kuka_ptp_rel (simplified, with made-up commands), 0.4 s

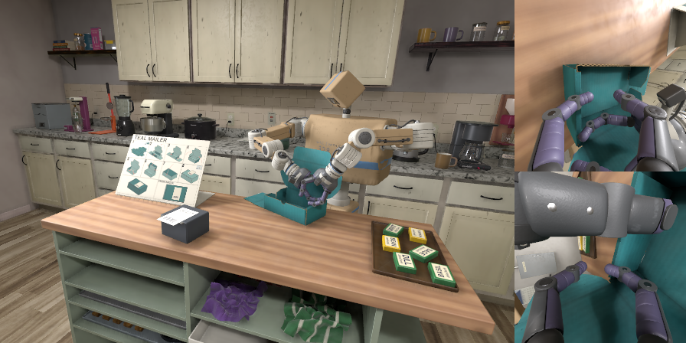R joints 83 15 -87 82 -34 19 -113, 413 105 90, -8 87 -49, 5 -48 -87, 26, tips 0 -29 146, 0 14 142. L joints 104 24 -102 78 -51 29 -112, 486 73 89, 4 -58 -82, 4 -81 58, 30, tips 0 29 146, 0 -18 144. Torso joints 445. Base. Camera 1370 550 468, -74 -61 -27, -64 77 3

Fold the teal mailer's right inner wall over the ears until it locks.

R: GRIP(83.2)
L: PTP_REL {A1 1.08, A2 -0.61, A3 -0.23, A4 -0.61, A5 -1.00, A6 0.96, A7 -0.04}
L: GRIP(60.0)
L: SET_index({index_x 0.0, index_y -9.1, index_z 0.7})
